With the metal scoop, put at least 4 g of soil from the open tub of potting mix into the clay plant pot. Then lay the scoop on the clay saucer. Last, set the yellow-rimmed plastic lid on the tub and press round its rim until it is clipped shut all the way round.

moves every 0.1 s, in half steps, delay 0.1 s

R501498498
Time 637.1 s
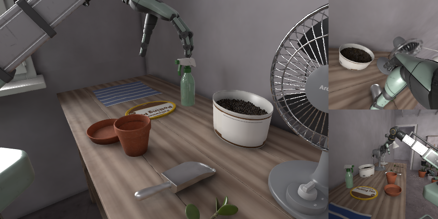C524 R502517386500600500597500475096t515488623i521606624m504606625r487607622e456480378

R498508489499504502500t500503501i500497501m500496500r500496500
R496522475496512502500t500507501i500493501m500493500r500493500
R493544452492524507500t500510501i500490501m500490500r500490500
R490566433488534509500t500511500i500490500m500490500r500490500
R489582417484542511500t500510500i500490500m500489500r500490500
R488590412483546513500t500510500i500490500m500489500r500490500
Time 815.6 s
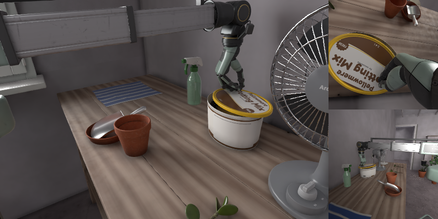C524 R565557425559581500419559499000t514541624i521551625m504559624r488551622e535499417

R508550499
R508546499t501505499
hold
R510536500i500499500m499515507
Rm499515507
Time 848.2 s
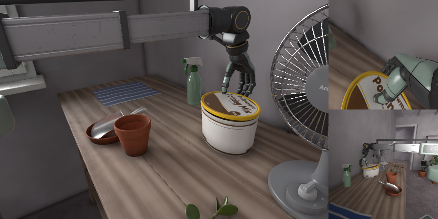C524 R557560422471594482580534549063t515508625i521586625m504585626r487586621e529502403

R493498492
hold
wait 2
R504494501
R508490506
R510478507
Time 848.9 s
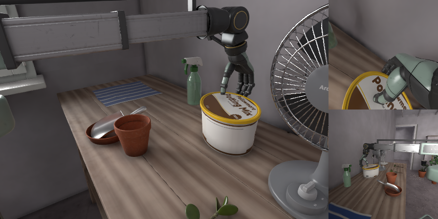C524 R556560421471594482580534549063t515508625i521586625m504585626r487586621e527502402

R506466505
R501456498
R495454494
R495466494
R496480495
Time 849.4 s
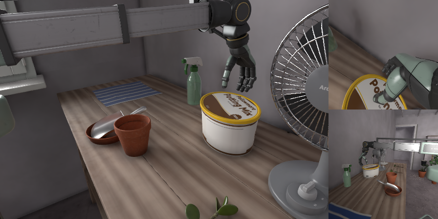C524 R557553421471594482581534549063t515508625i521586625m504585626r487586621e528496403

hold
hold
hold
R498498493501500498500t500501500i500498500m500498499r500498500
R495498486504502495500t500504500i500494500m500495499r500495500
R491500478504506491500m500495500r500495500
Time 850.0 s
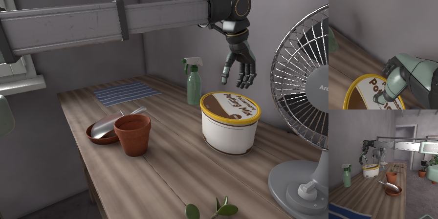C524 R556552421471594482581534549062t515508625i521585625m504585626r487586621e528495403

R487500470507508488500t500504500i500495500m500495500r500495500
R485500467506510485500t500504500i500495500m500495500r500495500
R483500465509510484500t500504500i500495500m500495500r500495500
R483500465509510484500t500504500i500495500m500495500r500495500
R483500465509510484500t500504500i500495500m500495500r500495500
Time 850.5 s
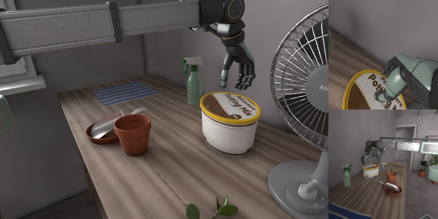C524 R554552417478597487585525546047t515514625i521576625m504577625r487577621e521496397

R483500465507510483500t500504500i500495500m500495500r500495500
R483500465507512483500t500505500i500496500m500495500r500495500
R485502467507512483500t500505500i500496500m500495500r500495500
R485502467507510483500t500505500i500496500m500495500r500495500
R485502467506510485500t500505500i500496500m500495500r500495500
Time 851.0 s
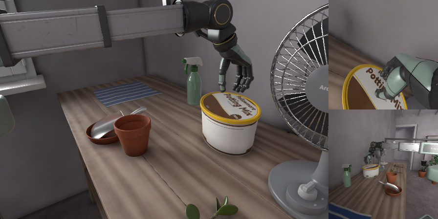C524 R552552410489599494591513540033t515521625i521569625m504569625r487569621e511499389

R485502467508510486500t500505500i500495500m500495500r500495500
R487504470507510488500t500506500i500495500m500495500r500495500
R489508474506508489500t500506500i500495500m500495500r500495500
R493512482503504492500t500506500i500495500m500495500r500495500
R496514489t500505500i500495500m500495500r500495500
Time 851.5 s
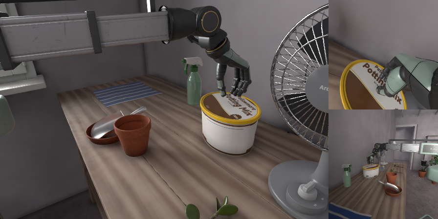C524 R549553405498600499594502534017t515529625i521562625m504561625r487561622e502502383

R499514494t499506500i500495500m500495500r500495500
R500512497t499506500i500495500m500495500r500495500
R501510498t500506500i500495500m500495500r500495500
Rt500506500i500495500m500496500r500496500
R500504500i500497500m500499500
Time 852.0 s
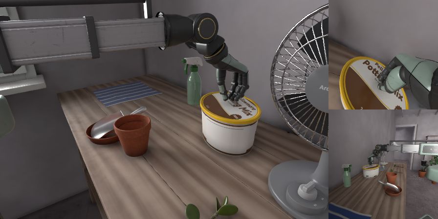C524 R549557404500600500594500534000t515538625i521553626m504552626r487553622e501505381

Rt501512496i500493497m500496498
Rt503526488i499485493m500492496
R500498497t504529485i498482492m500491496
Rt503519492i498488495m501495498
Rt502508497i497493497m501499499
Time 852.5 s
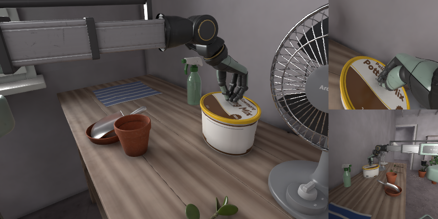C524 R549557404500600500594500534000t515546623i523551625m503548624r487551622e501506382

Rt500498500i499498499m501501500
Rm500501500
hold
R501502498
R501508498
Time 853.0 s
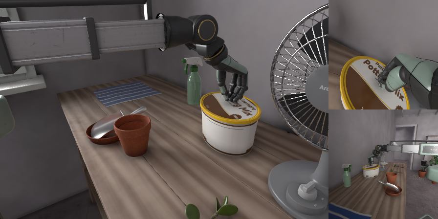C524 R549557404500600500594500534000t515543623i522552626m504549625r487551622e501506381

R500512497
R500514497
R500514497
R501514498
R500518497i500498500
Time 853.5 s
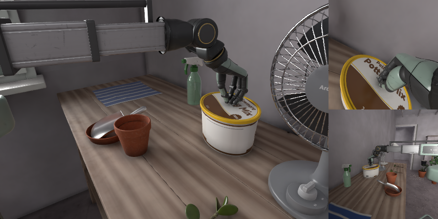C524 R549559404500600500594500534000t515543623i522551625m504549625r487551622e501507381

R500522497
R500528497t501509496i499495498m500498499
R498532499t503524489i498487494m500494497
R500534497t506537478i497479488m501490494
Rt506537477i496479488m501490494
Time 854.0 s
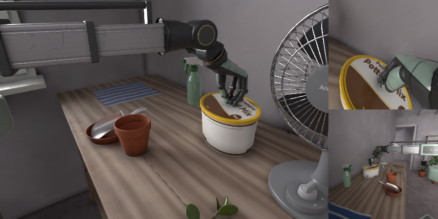C524 R549559404502600501594498534000t514544623i523549625m504549624r487551622e501508381

R496532499498500503500t506532479
R495532496t507531480i497479488
Rm499488494
hold
R496530495
R496516495t505525485i498484492m498491496
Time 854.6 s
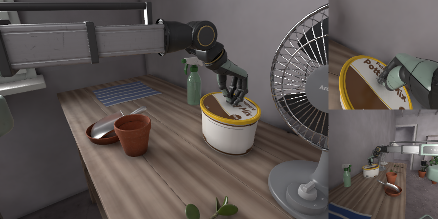C524 R549560404502600501594498533000t514549621i522548624m506550624r487551622e501509382

R496498495t503518490i499489495m498494498
R496482495t502509494i500493497m499496499
R496470495t501500499i499499500m501500501
R497468498t499490503i498506502m500502501
Rt499491503
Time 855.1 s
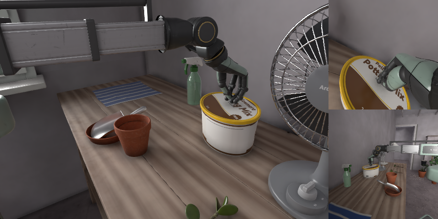C524 R549557404501600500594499533000t514553619i523547624m503549625r487551622e500506381

Ri501503502
Rt499491503
R501498498t498491503
Rt498491502i501503502
Ri502504502
Rt497491502
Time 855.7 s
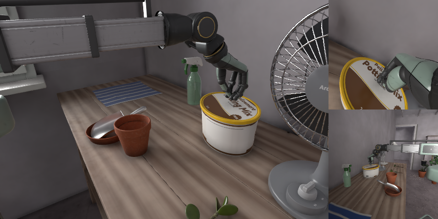C524 R549555404500600500594500534000t514551618i524548625m503549624r487551622e500504381

R501500498m500501501
hold
Rt496492502i502505502
Rt496492502
hold
Rt496492502i502504501m500502501
hold
R491498508
R475500531m500502501
R458500551
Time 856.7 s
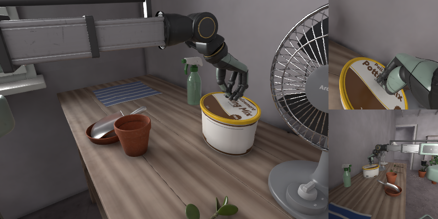C524 R548556404500600500594500534000t514549617i525548625m503548624r487551622e499504383

R448502564
R448508564
R452516559m500502501
R463522547
R477524528
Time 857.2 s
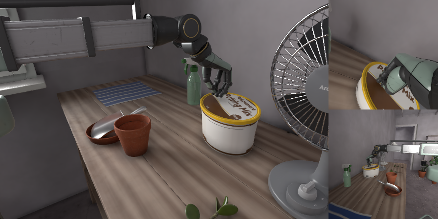C524 R540557415501600500594500533000t514549617i525548625m503548624r487551622e492506391

R490524510
R497524500
R498522499
hold
R498522499m500502501
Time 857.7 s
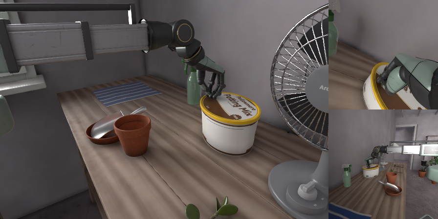C524 R537560419501600500594499533000t514548617i524547625m503548624r487551622e490508394

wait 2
R498510499
R498498499
R498486499
R498476499
R500474497
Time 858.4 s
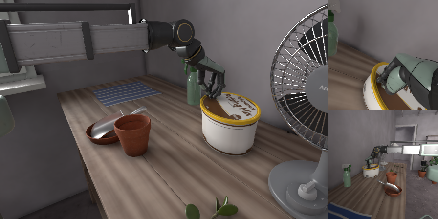C524 R537559419501600500594499533000t514548617i525548625m504548624r487551622e489508394

hold
hold
hold
hold
R532498497t496493502
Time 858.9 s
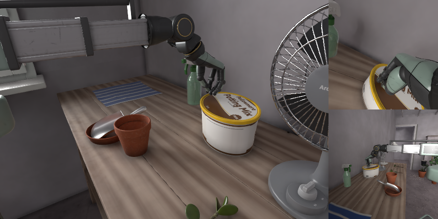C524 R536556419500600500594500533000t514548617i525548625m504548624r487551622e489505394

R565498496
R594498494
R601498495m501502501
R595508496
R582518496
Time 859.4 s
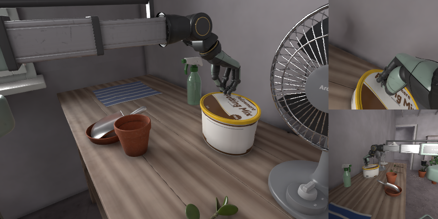C524 R552556419500600500594500534000t515548617i525549625m504548624r487551622e505505395

R556526494
R530526497i501504501
R510526497
R502526497
hold
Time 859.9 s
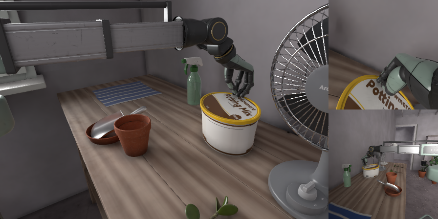C524 R559560419501600500594499534000t515547617i525548625m504547624r487551622e512508395

R501524496
R501512496
R501496496
R501484496
R501474488
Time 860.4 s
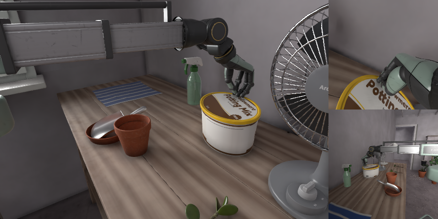C524 R559559419501600500594499534000t515547617i525548625m504547624r487551622e512508395

R503474452
R505482409i501504501
R509492373
R511498357
R511506361
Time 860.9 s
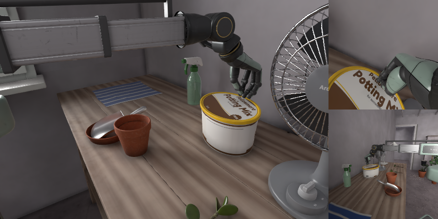C524 R561556402500600500594500534000t515547617i525549625m504547624r487551622e512505381

R510518376
R507526413
R504528451
R501526481m499502501
R500526493
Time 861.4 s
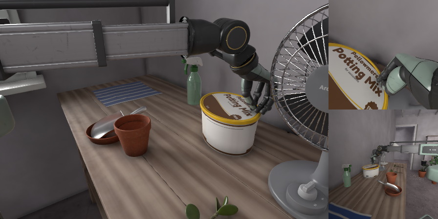C524 R562559386501600501594499534000t515547617i525550625m504547624r487551622e513508367

hold
R501524496
R501512496t496494502
R501498496m500502501
R501486496
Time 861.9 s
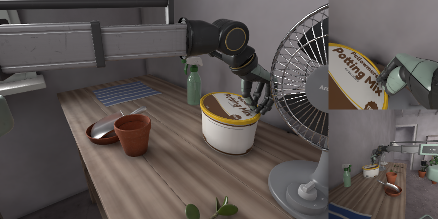C524 R562560386501600501594498533000t514547617i525550625m504547624r487551622e513508366

R494476495
R455474494
R409482492
R378502490
R378516490
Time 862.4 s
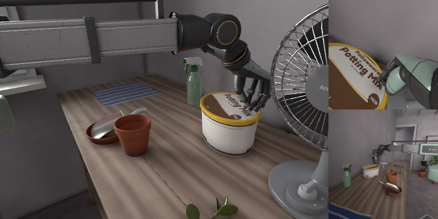C524 R554556385500600500594500534000t514547617i525550626m504547624r487551622e507505366

R413526490
R452528494
R485526497
R497526498
R498528499
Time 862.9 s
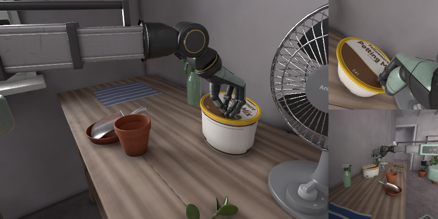C524 R540559384502600501594498533000t514547617i525551626m504547624r487551622e491508364

R498526499
R498512499
R498498499
R498486499
R498476499
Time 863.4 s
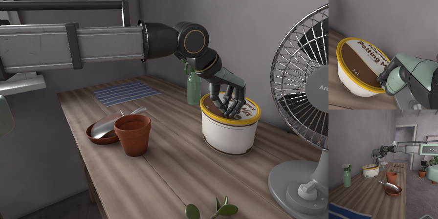C524 R540559384501600501594499533000t515546617i525551626m504547624r487551622e491508364

R500476500
hold
hold
hold
hold
R501492498t496492503i501507502m500507503r500505502
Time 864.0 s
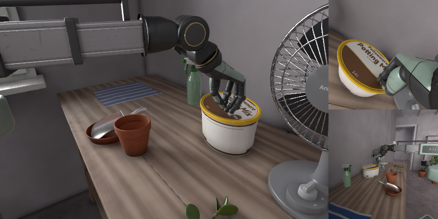C524 R540556384500600500594500533000t515546617i525551626m504547624r487551622e491505364

R501486498t495469507i503524504m499524506r499519505
R500480500501500498500t494445504i503546501m498548504r498541503
R497478500504498495500t500451500i501544497m501545500r500543499
R496482505504498491500t502469496i499531494r502529497
R496488505506496489500t503488498i496514496m501516496r502515496
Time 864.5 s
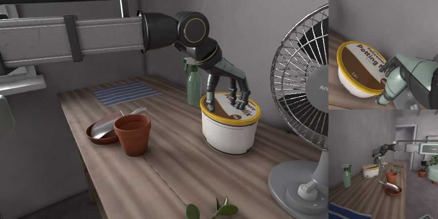C524 R540554384502600501594498534089t510493623i528598627m503596628r486595625e490503364

R495494506506496489500t502497500i495506498r501509497
R495496506507496488500i496504499
R495498506505496486500t501500500
R495500506505496486500t501500500i499500500
R495500506505496486500
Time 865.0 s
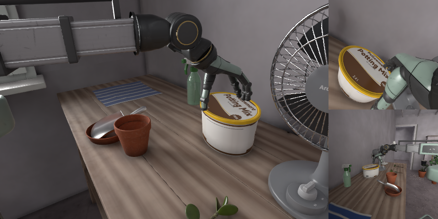C524 R540552386510599504593489536096t513487622i522607624m504606625r488607621e486505363

R495500506507496488500t501500501
R495500506507496488500
R494500508507496488500t501501501i499499500
R495502506507496488500
R495500506505496486500i499500500
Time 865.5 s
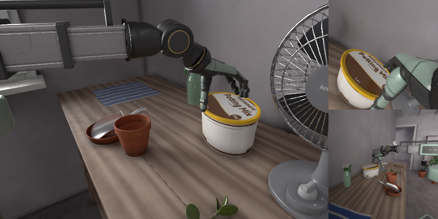C524 R539553388518598508590480538096t514487623i522606624m504606625r488607621e482507362

R495500506505496486500
R497500508505496486500
R497502508507496488500
R497502508507496488500
R495502506507496488500
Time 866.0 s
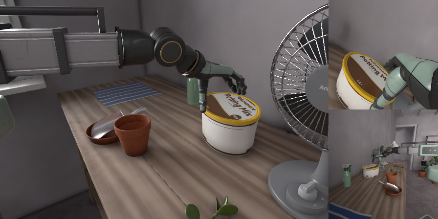C524 R538553390527596513587471540096t515488623i521606624m504606625r488607621e478511362

R494500508507496488500
R494500508506496489500
R497500508506496489500
R497500508505496486500
R495502506505496486500
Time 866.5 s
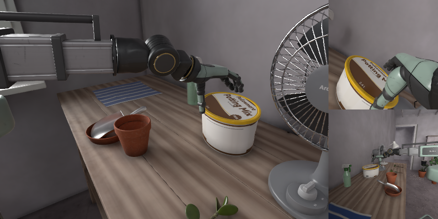C524 R538553392534592517583462541096t515488623i521606624m504606625r488607621e475514361

R496500505506496489500
R498500503503498492500
R500500500504498495500
hold
hold
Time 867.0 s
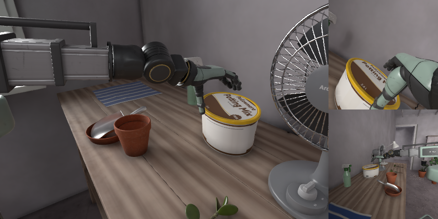C524 R537553393540589521579455541096t515488623i521606624m504606625r488607621e473517361

R500498497500500500500
hold
hold
hold
R500508500
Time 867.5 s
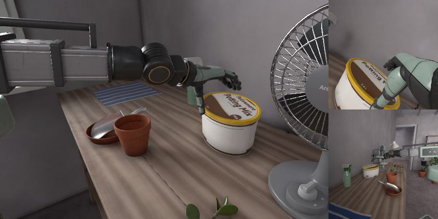C524 R537553393541589521579454541096t515488623i521606624m504606625r488607621e473517361

R502518501
R503534500
R504544501
R509548502
R512546507
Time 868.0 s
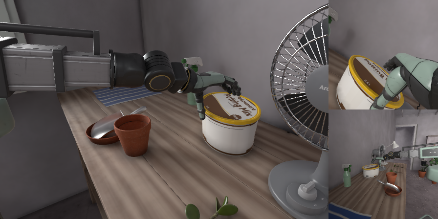C524 R537559394541589521579454541096t515488623i521606624m504606625r488607621e473521361

R522530511
R527516515
R528504516
R528500516
R528498516
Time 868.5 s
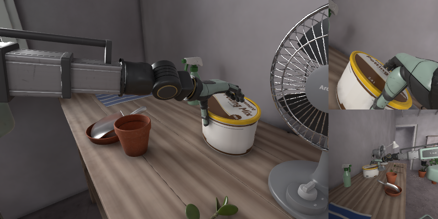C524 R541564396540589521579454541096t514484621i521606624m504606625r488607621e477526363

R530500517t501506502
R530500517t501509503
R530500517t502512504
R528500516t502513505
R522500514t502513504
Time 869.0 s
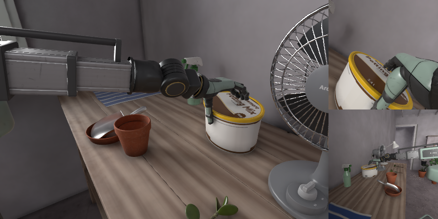C524 R546564399540589521579455541096t514482621i521606624m504606625r488607621e482526366

R516500509t502514505
Rt502513504
Rt502512504
Rt502511503
hold
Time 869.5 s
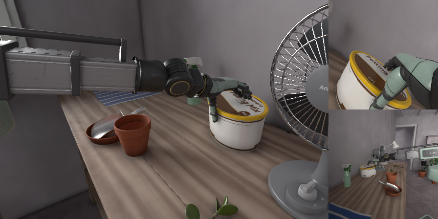C524 R548564400540589521579454541096t516489623i521606624m504606625r488607621e484526367

Rt501508502
Rt500506501
R495496496t500505501
R484496488
R467482478499500502500
R451458466498500506500t499503500
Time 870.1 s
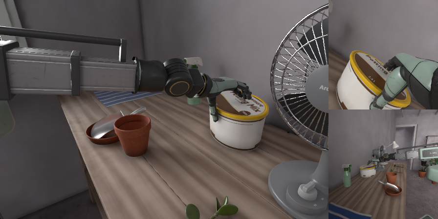C524 R548564400541589521579454541096t516493624i521606624m504606625r488607621e484526367

R441428462496500509500t499495499
R444402461492500514500t499493498
R447386464490500517500t499494499
R449382462490500520500t500497499
R444386458490500520500
